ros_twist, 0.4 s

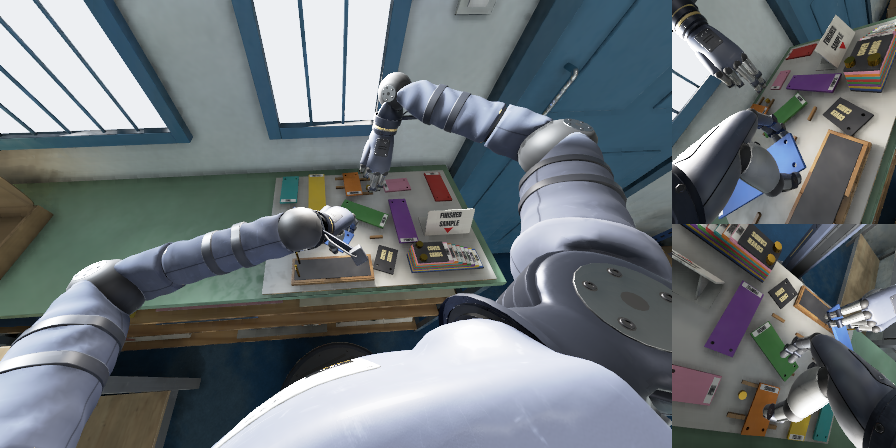R 533 -329 143, 40 -10 -91, -78 49 -39, 73, tips 15 2 125, 24 91 126, 6 91 126, -10 40 66, -21 39 60. L 385 -159 105, 4 -6 -100, -58 81 -8, 52, tips 15 -14 124, 24 -80 126, 6 -80 125, -10 -43 56, -22 -42 51. Base. Head -23 55. Camera 117 -28 598, 53 -22 -82, -39 -92 0

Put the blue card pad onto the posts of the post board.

right_twist: {linear: {x: 0.000, y: 0.000, z: 0.000}, angular: {x: 0.00, y: 0.00, z: 0.00}}
right_gripper: {position: 0.073}
right_thumb: {thumb_x: 0.000, thumb_y: 0.000, thumb_z: 0.000}
right_index: {index_x: 0.000, index_y: 0.000, index_z: 0.000}
right_middle: {middle_x: 0.000, middle_y: 0.000, middle_z: 0.000}
right_ring: {ring_x: 0.000, ring_y: 0.000, ring_z: 0.000}
right_little: {little_x: 0.000, little_y: 0.000, little_z: 0.000}
left_twist: {linear: {x: -0.060, y: 0.078, z: 0.046}, angular: {x: -0.04, y: -0.07, z: -1.23}}
left_gripper: {position: 0.037}
left_thumb: {thumb_x: 0.000, thumb_y: 0.000, thumb_z: 0.000}
left_index: {index_x: 0.000, index_y: 0.000, index_z: 0.000}
left_middle: {middle_x: 0.000, middle_y: 0.000, middle_z: 0.000}
left_ring: {ring_x: 0.000, ring_y: 0.000, ring_z: 0.000}
left_little: {little_x: 0.000, little_y: 0.000, little_z: 0.000}
cmd_vel: {linear: {x: 0.000, y: 0.000}, angular: {z: 0.000}}
head: {pan: 0.00, tilt: 0.00}
